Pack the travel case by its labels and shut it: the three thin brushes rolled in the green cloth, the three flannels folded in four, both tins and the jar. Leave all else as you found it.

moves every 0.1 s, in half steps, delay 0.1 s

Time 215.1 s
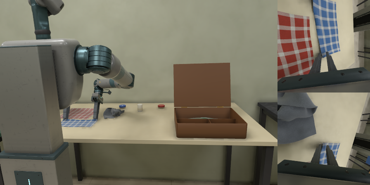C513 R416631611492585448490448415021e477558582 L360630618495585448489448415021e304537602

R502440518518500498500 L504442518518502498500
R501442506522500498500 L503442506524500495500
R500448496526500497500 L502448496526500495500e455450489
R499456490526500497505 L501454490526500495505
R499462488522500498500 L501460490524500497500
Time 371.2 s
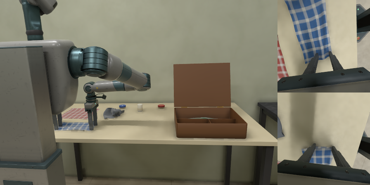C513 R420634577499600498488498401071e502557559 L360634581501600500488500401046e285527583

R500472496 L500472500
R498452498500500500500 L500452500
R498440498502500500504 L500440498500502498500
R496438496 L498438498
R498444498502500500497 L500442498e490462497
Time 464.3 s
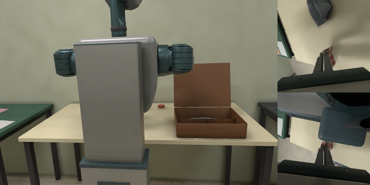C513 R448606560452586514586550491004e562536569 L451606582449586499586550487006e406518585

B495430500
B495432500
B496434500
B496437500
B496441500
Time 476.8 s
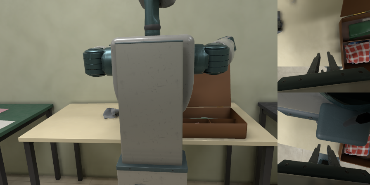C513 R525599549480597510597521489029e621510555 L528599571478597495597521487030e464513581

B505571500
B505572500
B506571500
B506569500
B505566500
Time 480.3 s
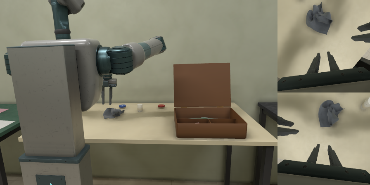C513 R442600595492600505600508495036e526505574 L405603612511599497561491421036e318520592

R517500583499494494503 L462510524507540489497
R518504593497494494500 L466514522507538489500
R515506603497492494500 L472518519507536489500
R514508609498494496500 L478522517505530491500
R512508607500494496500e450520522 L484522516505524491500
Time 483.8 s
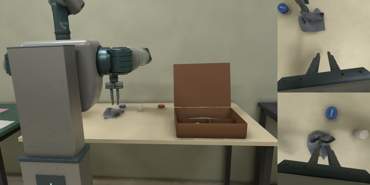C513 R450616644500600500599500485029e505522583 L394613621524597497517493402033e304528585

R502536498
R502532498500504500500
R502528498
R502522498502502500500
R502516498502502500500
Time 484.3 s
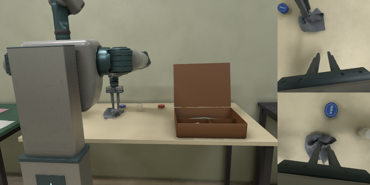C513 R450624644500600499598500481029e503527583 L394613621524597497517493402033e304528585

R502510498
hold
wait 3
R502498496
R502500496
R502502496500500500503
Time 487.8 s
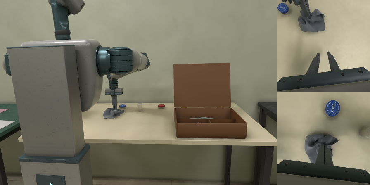C513 R449627644500600500598500480002e502529583 L394613621524597497517493402033e304528585

R505476493500506500500
R509462491500510500500
R513454489498516500500
R519446486498522500500e522462496
R524442481500528500500
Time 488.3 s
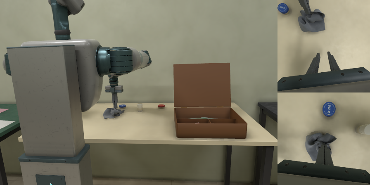C513 R450621643500600500596500474002e504526583 L394613621524597497517493402033e304528585

R532452476500536500500
R537462474500540500500
R541474471498542500500
R541480473498542500500
R541482473498544500500 L502498498
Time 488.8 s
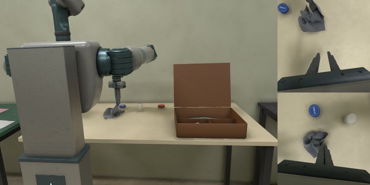C513 R457613638500600500586500449002e513517581 L394612621524597497517493402033e304529585

R541484473500544500500
R541484471500544500500
R541486471500542502500
R541494469500542502500
R541506469500542502500
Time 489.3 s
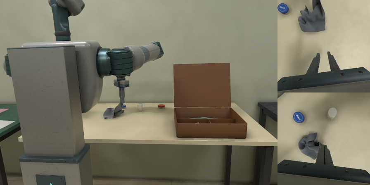C513 R466610633500600500566500424002e523513577 L394612621524597497517493402033e304529585

R541516467498542502500
R542520465498544502500
R542524465498542502500e538506480
R541524467500540502500
R537522470500536502500
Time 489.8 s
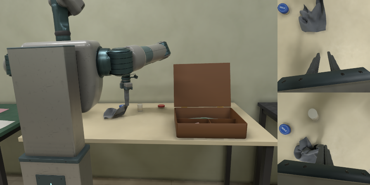C513 R474613626498600500539501408002e532514572 L395612621524597497517493402033e304529585

R533520470500532502500
R527516475500528502500
R524512479498524502500
R520510484498520502500
R515508486500516502500
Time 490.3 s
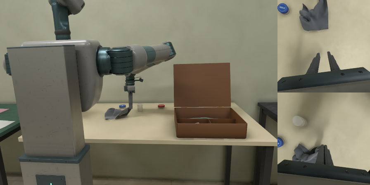C513 R481618621497600500517501401002e540515567 L395612621524597497517493402033e304528585

R509504491
hold
hold
hold
hold
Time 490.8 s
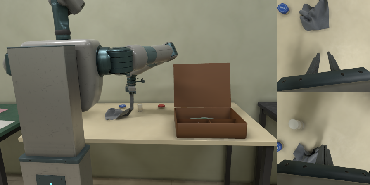C513 R482619620496600501512501401002e541515566 L395612621524597497517493402033e304528585

hold
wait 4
R500502498501502508500 L526502495502504504500
R500504498502504516500 L554506494503506508500
R504508498502506522500 L582512493503508512500
R506510497503508526500 L600514493504510514500
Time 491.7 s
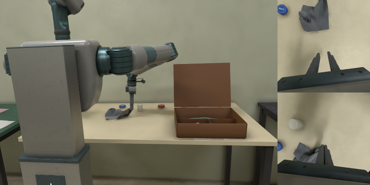C513 R482619620493600501512502401002e543516565 L398613620522597497515494401033e308528587

R506510497503508526500 L610522490506510513500e628508552
R504508498500506522500 L614528489506510513500e636510547
R500504498500506518500 L610532490504508514500e637514539
R500504498501504512500 L604534491504508514500e632518530
R500502498501504510500 L592538492503508512500
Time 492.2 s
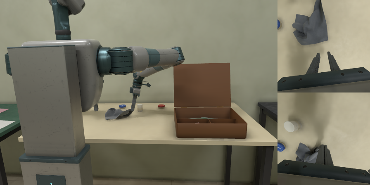C513 R483621620476597502506504400002e551522559 L420618619512599498509497400033e333530597

R502502498501504508500 L578540491503508510500
R500500498 L556546494
L536550496502504504500
L520548498
L510540499
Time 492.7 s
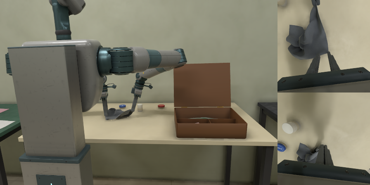C513 R484622620471596504504505400002e553524557 L436628618505600499504499400033e353535600

L506526497
hold
hold
hold
hold
hold
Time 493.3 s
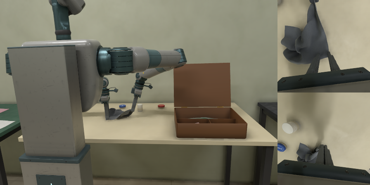C513 R483622620471596504504505400002e553524557 L438634618505600500504499400033e356539599

L496498498
R496498498 L494498499
hold
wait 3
L498500498
L498504498
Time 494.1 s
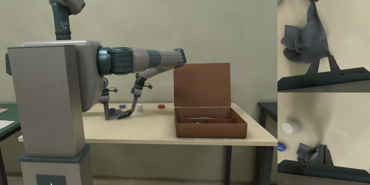C513 R483622620471596504504505400002e553524557 L437634618505600500504499400033e355539599

L498508498
L500510498
L500510498
L498512498
L498510498
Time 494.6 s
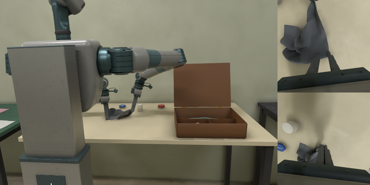C513 R483622620471596504504505400002e553524557 L437634618504600500504500400033e356539599

hold
L498508498500500500494
hold
L500508498
hold
L500506498500500498496
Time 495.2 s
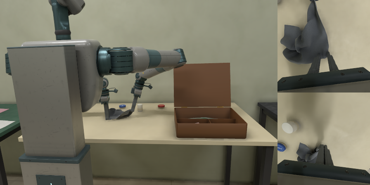C513 R483622620471596504504505400002e553524557 L437634618504600500504500400027e356539599

R500498498
hold
L498508496
L498508496498500500496
hold
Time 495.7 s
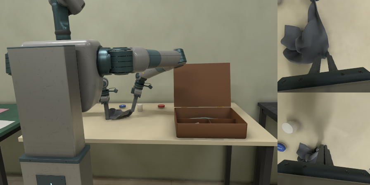C513 R483622620471596504504505400002e553524557 L437634618505600500504500400020e356540599

L500508496
L500508496500500500500
L500508496500500500495
hold
hold
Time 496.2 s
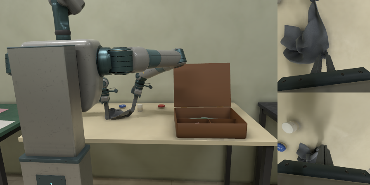C513 R483622620471596504504505400002e553524557 L438634618504600500504500400015e356539599

hold
L498506496500500498496
L500508496
hold
hold
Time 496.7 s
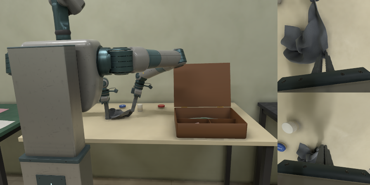C513 R483622620471596504504505400002e553524557 L438634618505600500504500400012e356539599

L500508496498500500497
hold
hold
hold
L500508498500500498497
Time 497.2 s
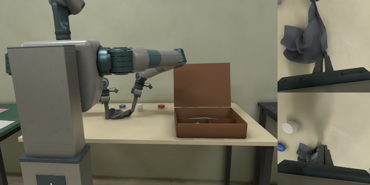C513 R483622620471596504504505400002e553524557 L438634618504600500504500400008e357540599

hold
L500508496500500500497
hold
hold
L500508496500500498504
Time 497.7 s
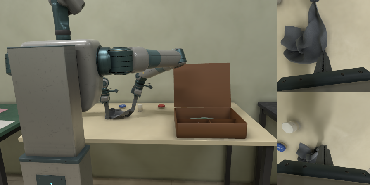C513 R483622620471596504504505400002e553524557 L438634618504600500504500400003e357540599

hold
hold
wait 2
R498492498 L496496498
R496484498500502498500 L492480501498502498500
R496476498498504496500 L488460503498504498500
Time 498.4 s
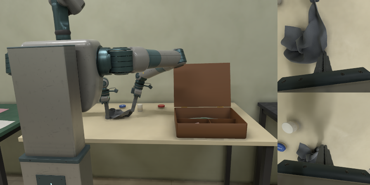C513 R483622620471596504504505400002e553524557 L438634618505600500503500400003e356540599

R494468499497506494500 L487440506500504498500
R490458499497508492500e484466516 L481426508500506498500e489478505
R486450502497508490500 L477418513500506498500e470456503
R480442504497508490500 L471414515500508496500e466446504
R479436506497508490500 L468412520500508496500e464444502
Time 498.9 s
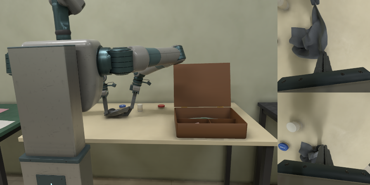C513 R482614620476597503499503400002e550516559 L435621621506600499500499400003e349531600

R475430507497508490500 L464412520500508498500
R473428507497508490500 L464412520500508498500
R471428507497508490500 L462414520500508500500
R471426509497508490500 L464414520500508498500
R471424509497506492500 L462414520500506500500
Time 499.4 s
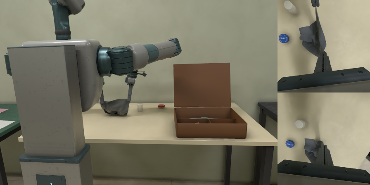C513 R477601622482598502494501400002e546508562 L428604625508600499494499400003e343522600

R471420509497506494500 L464414518500506500500
R469418509499504494500 L464412516
R469416509500504496500 L464412516500504500500
R469418509500502496500e463456514 L466416516
R471422507e465456512 L466420516500504500500
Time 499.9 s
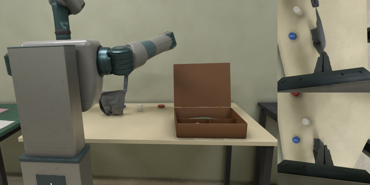C513 R471585625487599502490500400002e539499565 L421586629509600499490500400003e336512598

R473428507500502498500 L469428513
R477434507500502498500 L473434511
R479444506500502498500 L477442511
R483450506500502498500 L479450508
R486460504 L483460506500502502500
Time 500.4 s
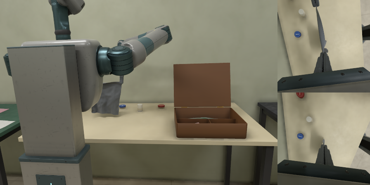C513 R465570627488599501489500401002e534490567 L414571632509600498488500401003e332505596

R490468501500502498500 L486468504
R494480499 L492478501
L496488500500500500500
R500496498
L498498498
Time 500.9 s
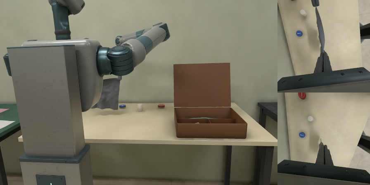C513 R463564627489599501488500401002e531487567 L412565634508600498488499401003e331502596

hold
hold
hold
hold
hold
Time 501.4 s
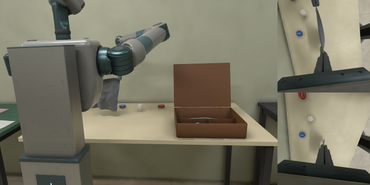C513 R463564627489599501488500401002e531487567 L412565634509600498488499401003e330502596

hold
hold
hold
hold
hold
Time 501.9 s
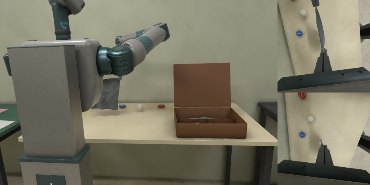C513 R463564627489599501488500401002e531487567 L412565634509600498488499401003e330502596

hold
hold
hold
hold
hold
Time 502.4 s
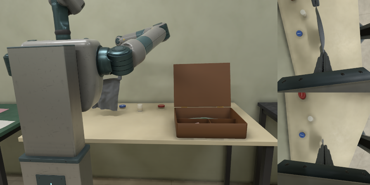C513 R463564627489599501488500401002e531487567 L412565634509600498488499401003e330502596

hold
hold
hold
hold
hold
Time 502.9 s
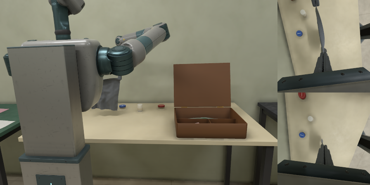C513 R463564627489599501488500401002e531487567 L412565634509600498488499401003e330502596

hold
hold
hold
hold
hold
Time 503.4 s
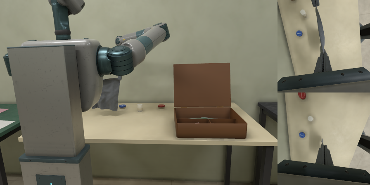C513 R463564627489599501488500401002e531487567 L412565634509600498488499401003e330502596

hold
hold
hold
hold
hold
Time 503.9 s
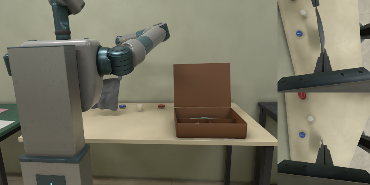C513 R463564627489599501488500401002e531487567 L412565634509600498488499401003e330502596

hold
hold
hold
hold
hold
